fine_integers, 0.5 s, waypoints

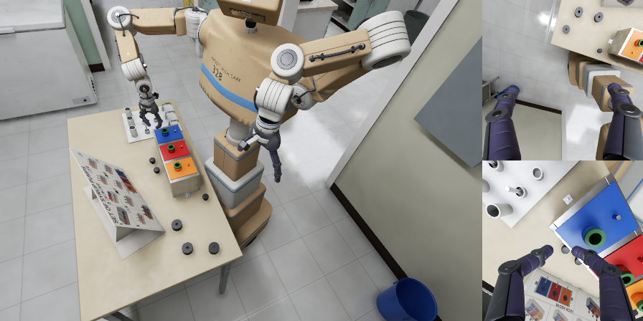R 290 -308 188, 0 1 -100, -46 89 1, 26, tips 0 -22 146, 0 21 147. L 287 332 517, 0 0 -100, 0 -100 0, 126, tips 0 75 146, 0 -74 147. Base. Camera 688 586 1093, -49 -39 -78, -71 70 10
28951,-30834,18771,-7480,30504,86,2573,0,-2170,14596,0,2063,14681,28664,33195,51700,31394,17,-26,12610,0,7454,14603,0,-7406,14655,0,0,0

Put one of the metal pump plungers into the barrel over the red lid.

26472,-45304,11091,-7473,30512,52,2616,0,-2243,14567,0,2051,14636,28687,33071,51735,31417,16,-22,12610,0,7454,14603,0,-7406,14655,-3,-15,-4
